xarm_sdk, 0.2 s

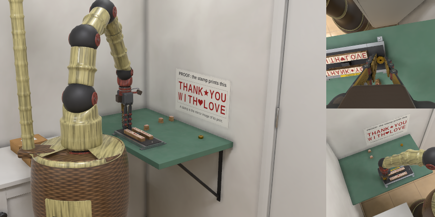R 581 -82 45, -1 0 -100, 82 57 0, 24. Camera -1448 -416 723, 96 7 -28, 7 -100 1
arm.set_servo_cartesian([580.7, -82.1, 44.7, -179.8, -0.2, 124.8])
arm.set_gripper_position(155)

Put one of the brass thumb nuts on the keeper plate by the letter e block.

arm.set_servo_cartesian([579.8, -82.8, 43.1, -179.7, -0.2, 93.3])
arm.set_gripper_position(106)
